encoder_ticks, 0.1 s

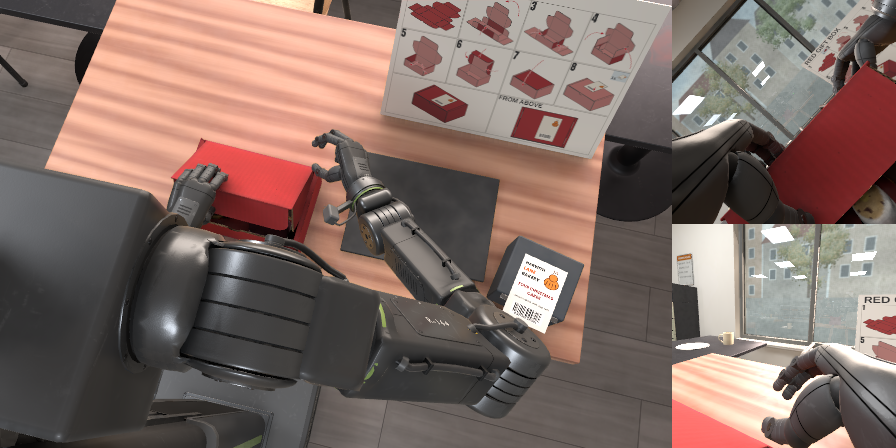R joints 4 52 -55 94 47 17 36, 407 -163 924, 22 72 -66, 93 4 36, 26, tips 13 20 104, 20 59 105, 5 59 105, -8 34 56, -18 33 50. L joints -23 12 -54 106 -84 -49 79, 300 -15 942, 57 -1 -82, -81 15 -57, 47, tips 12 -4 104, 18 -64 105, 4 -62 105, -11 -60 102, -23 -59 92. Torso joints 926. Base. Camera 25 -288 1812, 29 7 -95, 22 -98 -1
2091,2645,1423,3114,2586,2239,2460,26,13,20,104,20,59,105,5,59,105,-8,34,56,-18,33,50,1785,2188,1436,3252,1094,1487,2950,47,12,-4,104,18,-64,105,4,-62,105,-11,-60,102,-23,-59,92,926,0,0,2048

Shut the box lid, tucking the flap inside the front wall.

2405,2661,1106,3084,2426,2176,2608,26,13,20,104,20,59,105,5,58,105,-8,34,56,-17,33,50,1786,2187,1436,3251,1093,1487,2952,32,13,-9,105,18,-60,105,4,-60,104,-10,-59,102,-23,-59,92,926,0,0,2048
